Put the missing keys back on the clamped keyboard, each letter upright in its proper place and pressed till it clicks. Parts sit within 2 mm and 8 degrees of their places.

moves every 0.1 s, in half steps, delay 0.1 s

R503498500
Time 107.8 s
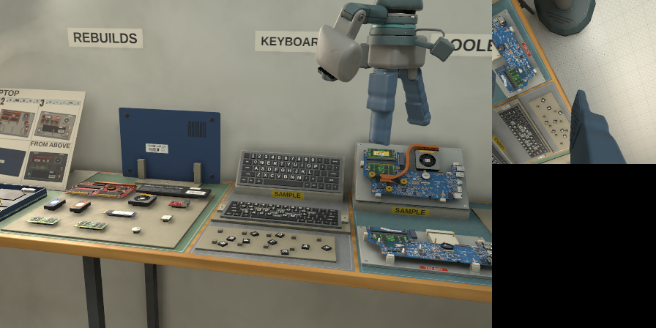C516 R548541413501600499421500439090e616416382

E510503
E535510
E565519
E584525
E582524
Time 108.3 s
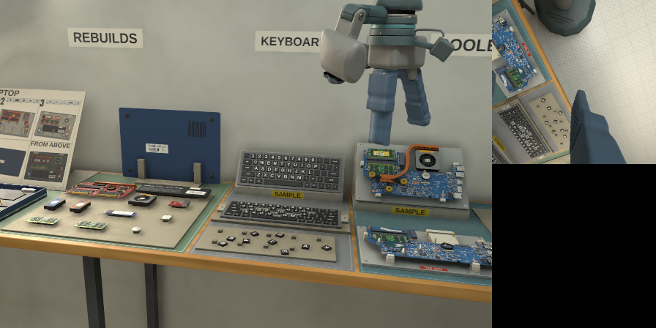C516 R548541413501600499421500439090e616417382

E559517
hold
hold
hold
hold
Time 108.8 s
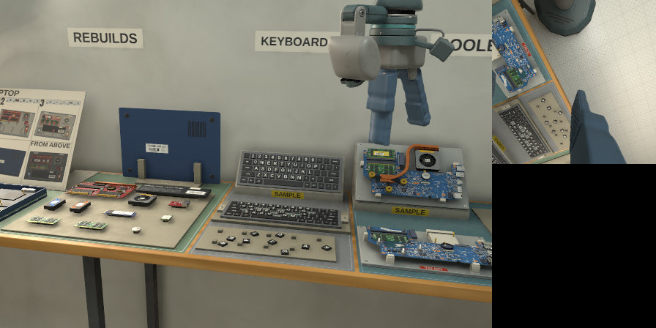C516 R548541413501600499421500439090e616417382

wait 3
B500502499
B501505497
B501509493
B502514490
B503519488
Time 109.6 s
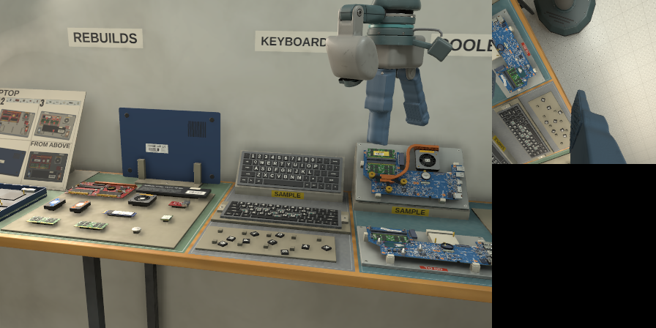C516 R547541413501600499420500440090e613417381

B503523485
B503527482
B504531479
B505534477
B506538474
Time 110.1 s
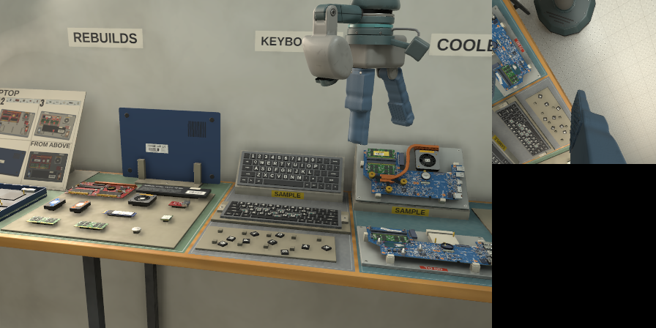C516 R538541413501600499416500446090e601417376

B507542471
B507546469
B507550467
B508553465
B509555463
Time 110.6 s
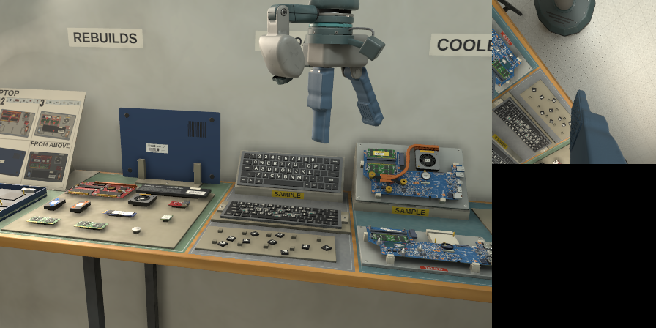C516 R523541415501600499410500456090e581417371

B510558461
B510561459
B510563457
B511565455
B512568454
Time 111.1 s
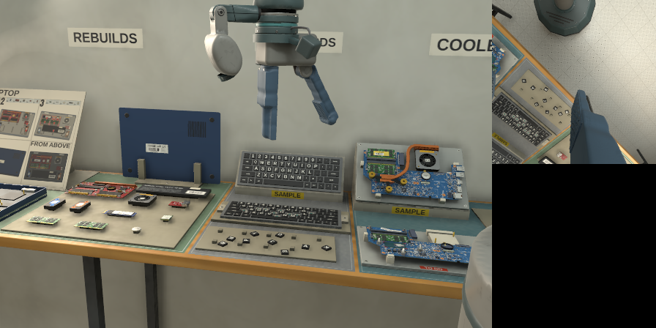C516 R503541420500600499405500470090e553417368

B512570453
B512571452
B512572451
B512573451
B512574450
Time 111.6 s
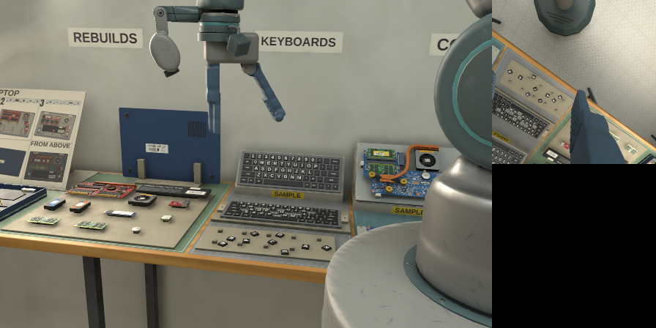C516 R483541429500600499401500486090e527417369

B513574450
B513574450
B513575449
B513575449
B513574450
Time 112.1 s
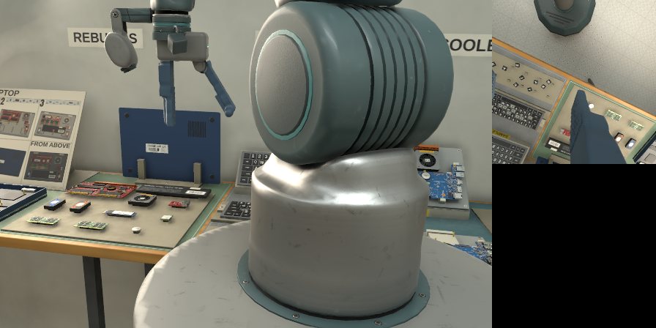C516 R463541444500600499400500505090e494417376

B512573451
B512572451
B512571452
B512569453
B512567454
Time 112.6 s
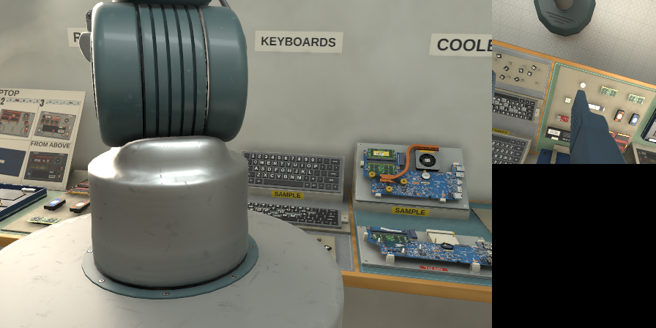C516 R445541461500600499403500524090e464417389

B511566456
B510564457
B510561458
B510558460
B509556463
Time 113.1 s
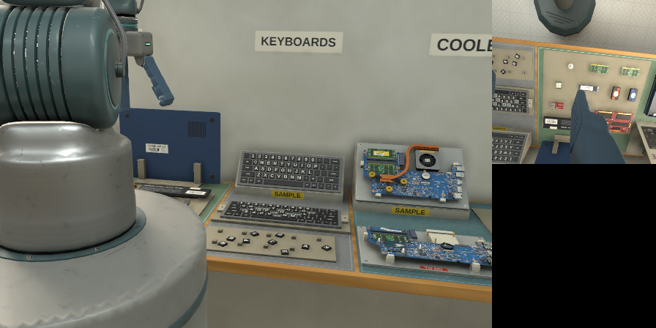C516 R433541479500600499408500540090e440417405

B508553465
B508549467
B507546469
B506543471
B506539473
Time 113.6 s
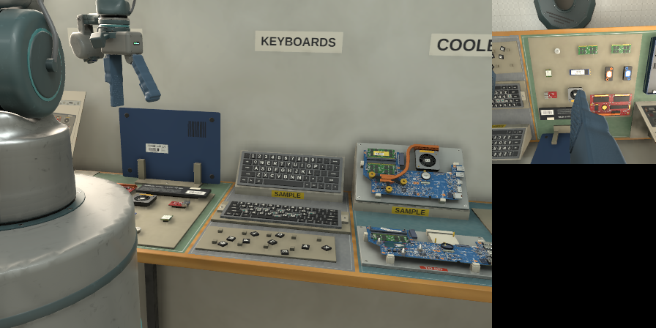C516 R426541495500600499414500551090e422416421

B505535476
B505531479
B504527482
B503523485
B502519487
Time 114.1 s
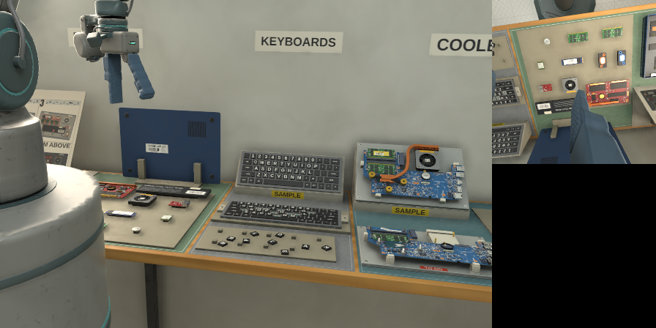C516 R422541506500600499419500559090e412416432

B502514490
B502510493
B501506496
hold
hold
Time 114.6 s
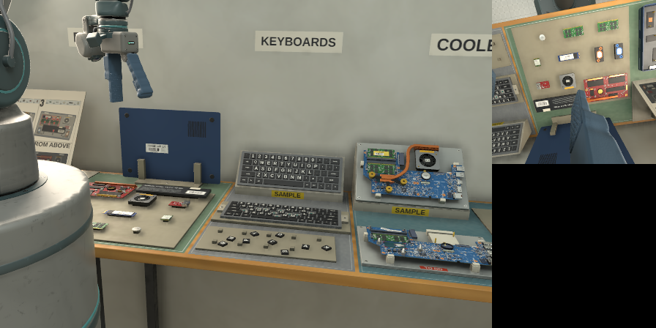C516 R421541510500600499421500561090e408416437

hold
hold
hold
R500496497
Re499508496
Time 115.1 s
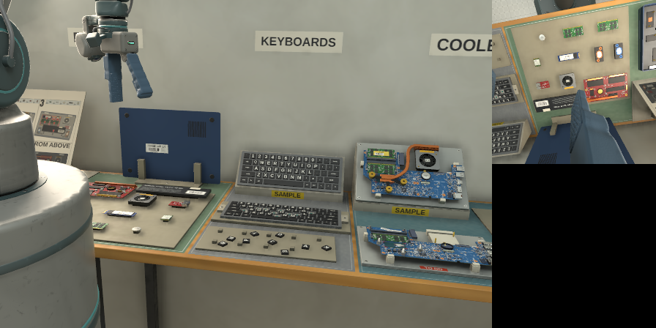C516 R421541510500600499421500561090e408417437

Re499518488
Re499524486
Re498526484
Re497530482
Re497532482
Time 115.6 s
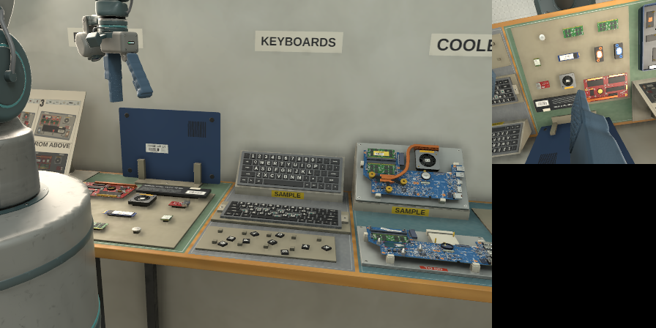C516 R421540510500600499421500561090e408421433

Re498530484
Re497526487
R499498496e498522491
Re499516496
R500498497
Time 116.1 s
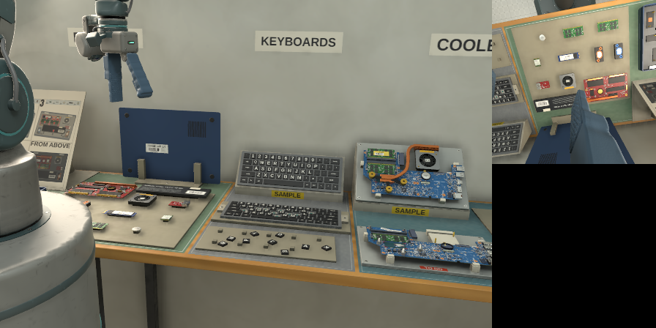C516 R421540510500600499421500561090e407428429

hold
hold
hold
hold
R511498489501514502500
R523496477505530504500
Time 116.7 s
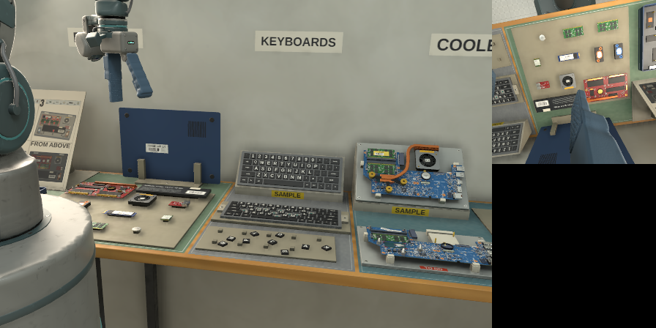C516 R421541510499600499422500562090e407429428

R539494465509550505500
R550492454510566507500
R555492450511574509500
R558494449511578509500
R558494447509578509500
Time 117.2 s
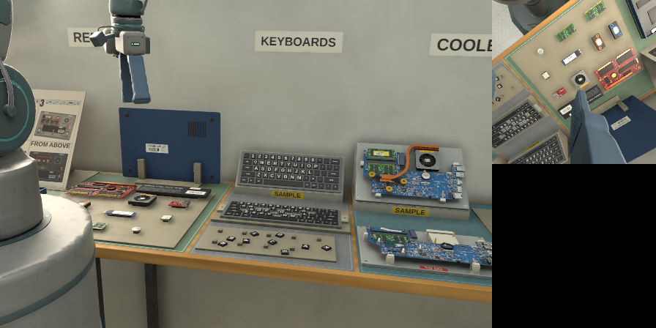C516 R431540501495600508460491591090e408426418

R560492448510578509500
R558492450511580509500
R556494450510580510500
R558494450510578510500
R559492450510578509500
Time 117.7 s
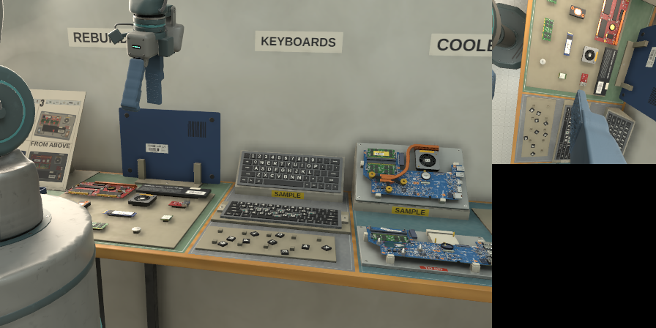C516 R447538488496598521535481592090e406424405

R559492449512578510500
R559492449513578511500
R559492449513578513500
R560494450513578512500
R558494449514578512500
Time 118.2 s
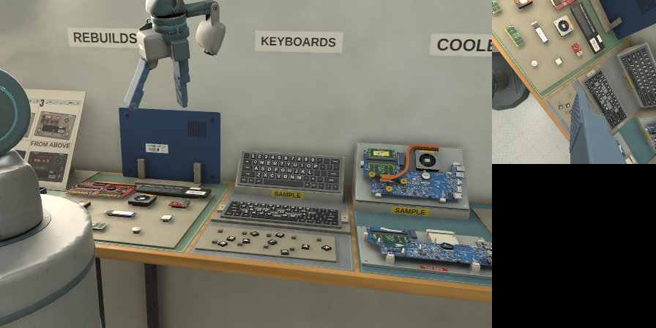C516 R466536473506594533593482533090e401424397

R560492449515578512500
R560492448516578511500
R561492449518576510500
R561492449518576512500
R561492448520576511500
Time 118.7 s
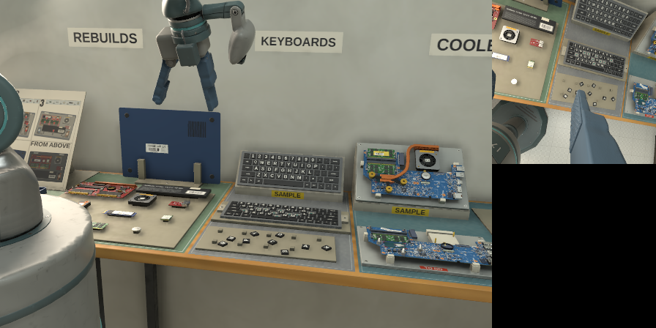C516 R481535461520590538594493467090e399424396

R563492446521576512500
R562492445523574511500
R564492445523572511500
R562492445525572510500
R562492447524570509500
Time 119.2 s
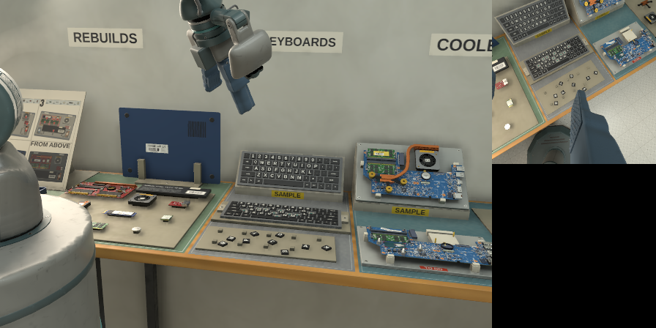C516 R498533446536586536549516414090e400424397

R557492449523564506500
R544492460520550504500
R529494473514534504500
R514496486506516501500
hold
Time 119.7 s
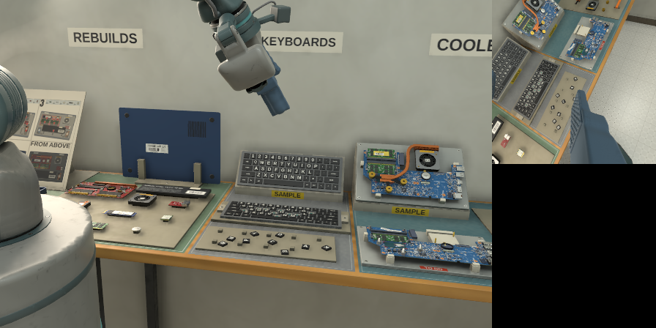C516 R512532434548582531499536407090e404424398

hold
R496498501
hold
hold
hold
R494496499
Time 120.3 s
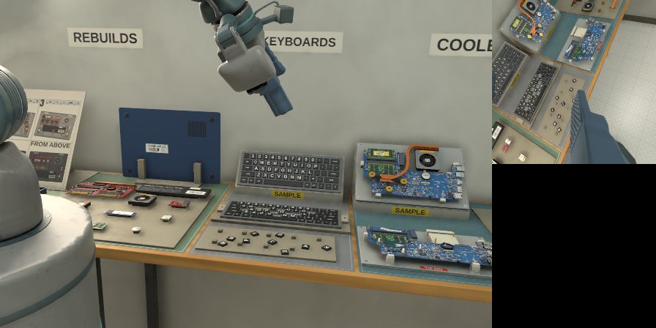C516 R512532434549582530497536407090e404424398

hold
hold
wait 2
R498504500e500508500
R498514500e500518500
R498526498e500530500
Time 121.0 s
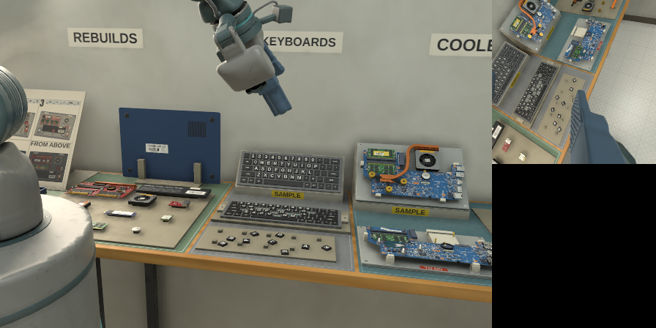C516 R512532434549582530497536407090e404425398

R498536498e502538500
R498546498e504542501
R498548498e506542501
R498544498e502542502
R498542498e502542500
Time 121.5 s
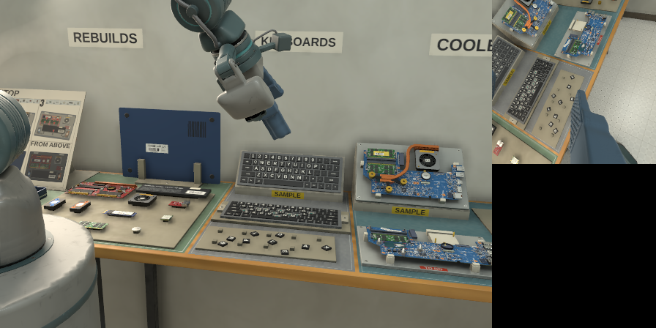C516 R512544434549582530497536407090e405435398

R498540498e500542500
R498540500e500542500
R496538501e500542500
R496536499e498540500
R498536498e500540500
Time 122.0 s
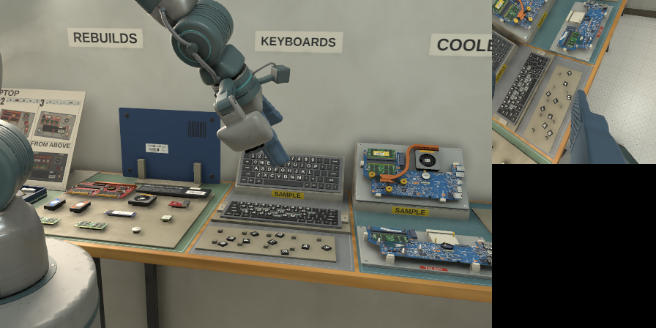C516 R512555434549582530497536407090e405446398

R498538498e500540500
R498538500e500540500
R498538500e500540500
R498536498e500542500
R498538498e500542500
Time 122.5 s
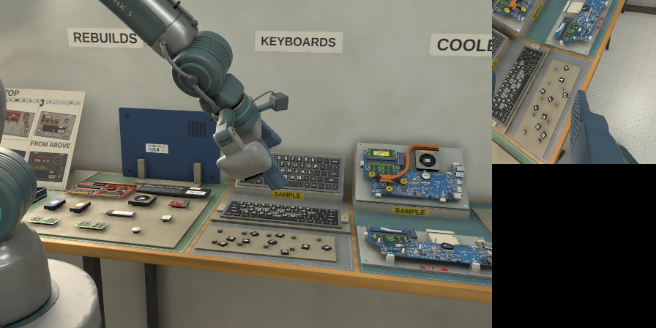C516 R512567434549582530497536407090e405459398

R498536498e500542500
R498532500e496540499
R498520500e491536498
R498508498
hold
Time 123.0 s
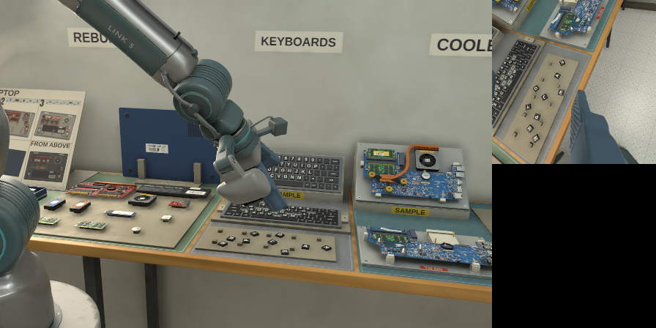C516 R512576434549582530497536407090e404468398

hold
hold
hold
R499500504491486498460
R502502508482466494460
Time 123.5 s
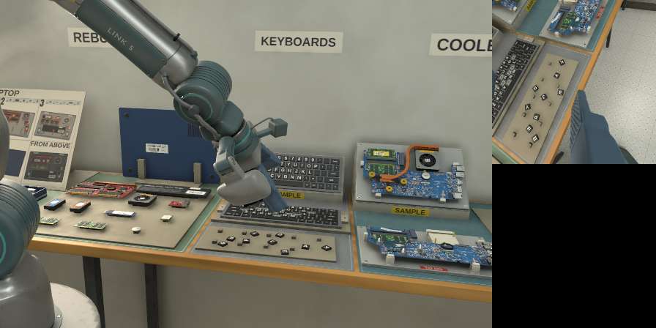C516 R512576434549582530497536407090e403468398

R507506515472444489460
R509506519463426485460
R508508523459414482460
R508508521461410482470
R509508521461408483500
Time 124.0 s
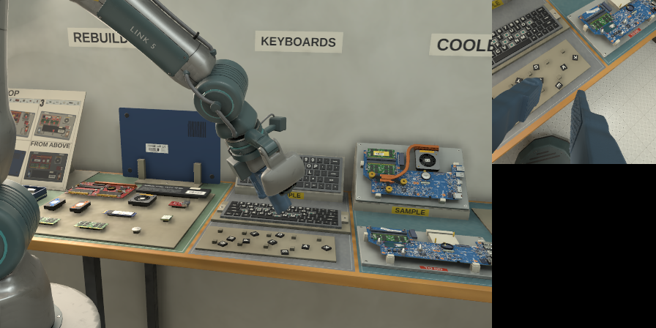C516 R514578439539586532559504419021e413469400

R510508522463408481500
R509508523467406482500
R510510522468406483500
R511512522472404484500
R509512522473404483500
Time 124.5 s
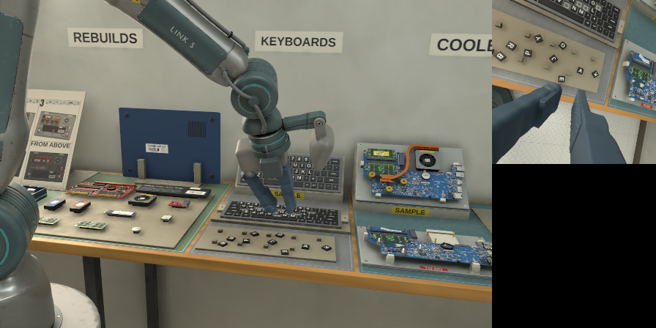C516 R518581445524592531597476498018e425471404

R509512520474404484500
R510512521478404485500
R510514522480402486500
R509516521482402487500
R509518521483402488500
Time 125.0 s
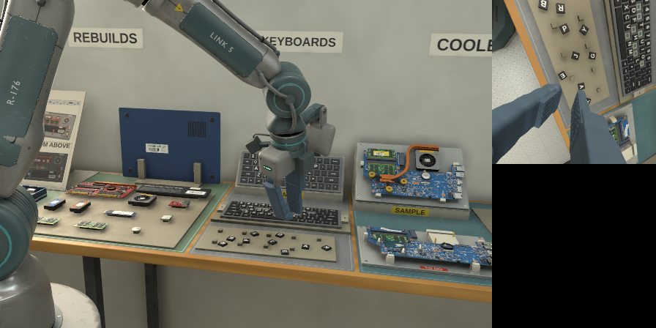C516 R521586451509596526554473579018e437476409

R508518520484402491500
R510520520487402491500
R510524519489402493500
R509526519490402493500
R509528519491402495500
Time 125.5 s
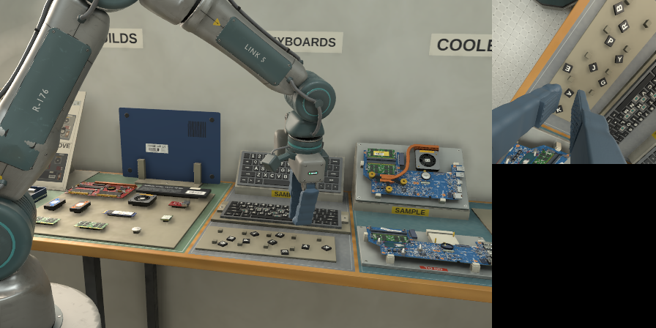C516 R524591456498598518475482595018e447481415

R508534520492406498500
R510542517493418500500
R504544510497448500500
R500540503500478500500
R497524499500494500500
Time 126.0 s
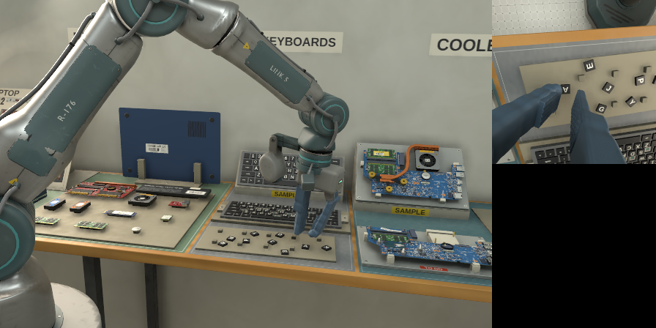C516 R526602461489599506415488552018e458489423

hold
hold
hold
R499500498499500498494
R500502500
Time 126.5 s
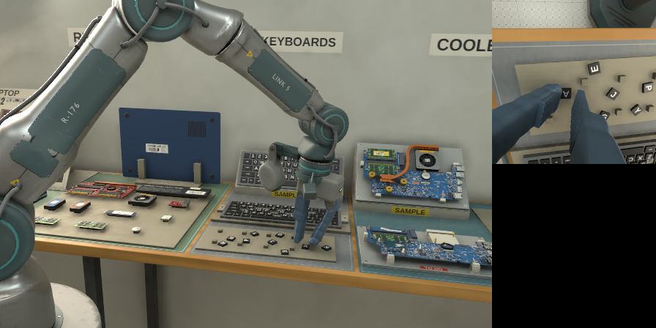C516 R526605461489599506414488549018e459490423

R500504500
R500504500
R497504499
R497504499500502500500
R503502496500508500500
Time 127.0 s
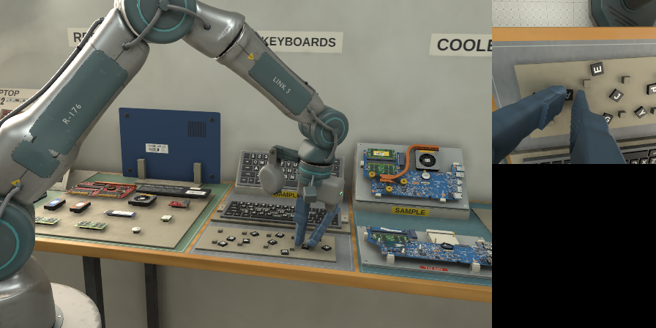C516 R527607461490599506414488550012e460491424

R509498492500516500500
R517496485502530499500
R522496479502540499500
R522498473500532500500
R520498471500516500500
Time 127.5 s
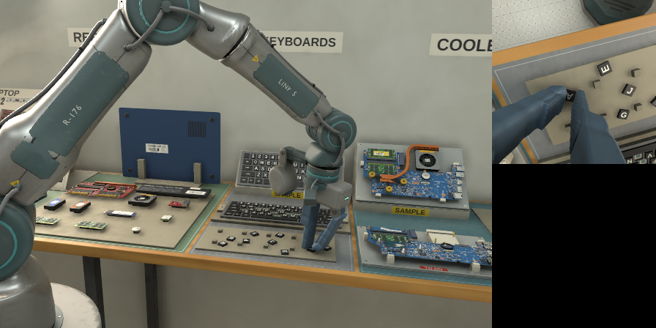C516 R532608456491599508429488570012e462492421

R513498479
R507496487499498499500
R503496494499496499500
hold
hold
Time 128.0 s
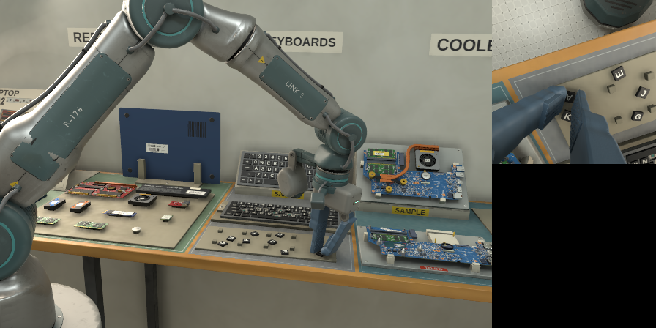C516 R534608453492599508430488570012e463492420

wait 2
R497498497500492500506
R500498494500482500500
R505498490500476500500
R508498488500476500500
R509498488500486500500
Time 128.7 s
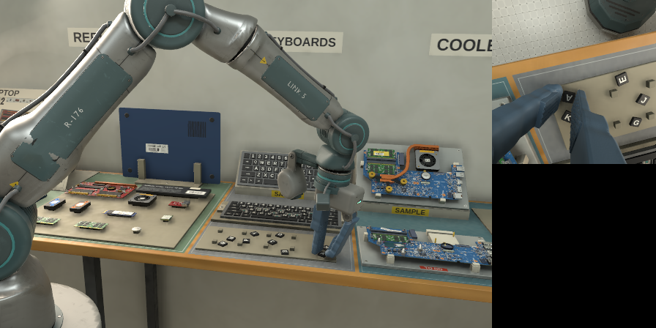C516 R535608452491599507422488562018e464493420

R507498493
R507498493500508500500
R507498493500514500500
R508496494502520499500
R506496495502524499500
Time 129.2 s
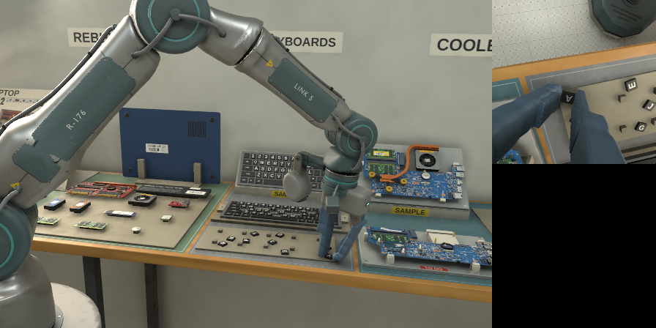C516 R538608449490599507422488561018e466494419

R505496496500524500500
R504498496499522499500
R504498496499518499500
R503496497500512500500
R500490500502510501500
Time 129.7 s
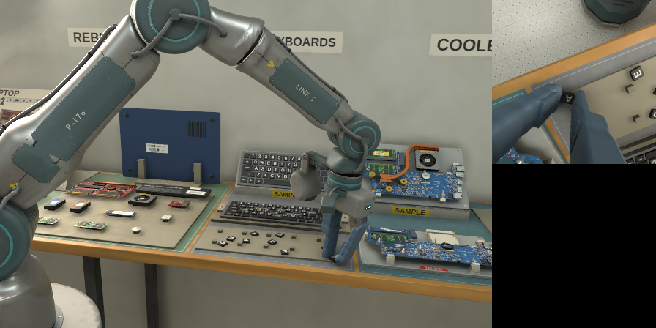C516 R540608448492599509436488576018e466494418

R499484502503516500500
R501486498504544501500
R504492495506572502500
R506498494510588503500
R508500495511594500500
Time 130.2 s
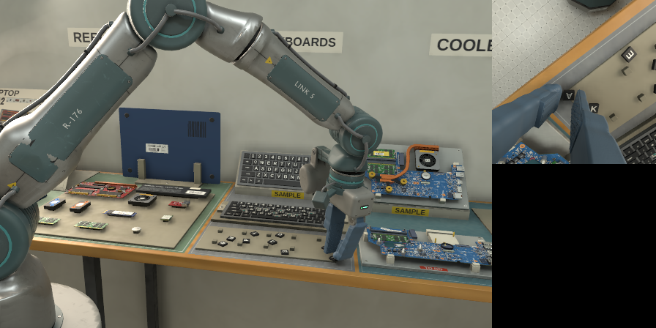C516 R541606448496599515473484595018e464492415

R509500494511596498500
R508498494510594498500
R509498492510592496500
R510498492509586495500
R506498494507566496500
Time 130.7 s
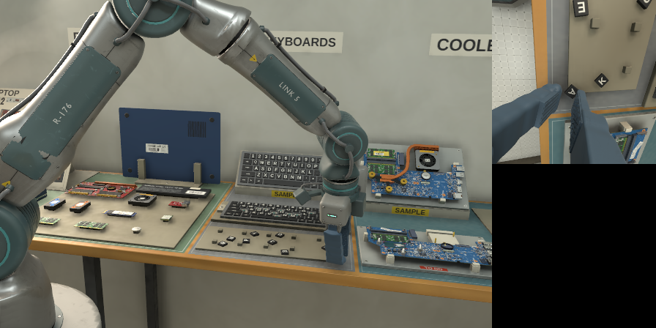C516 R544606446512597521548476584018e460488413

R502496496505544496500
R500496497501522496500
hold
R498498499500500500500
hold
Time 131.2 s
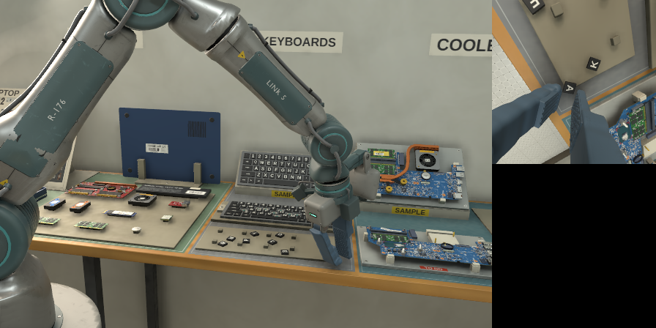C516 R545606445522596518574472560018e457486413

hold
R499500502499500502500
R502502504
R500508503
R499510502
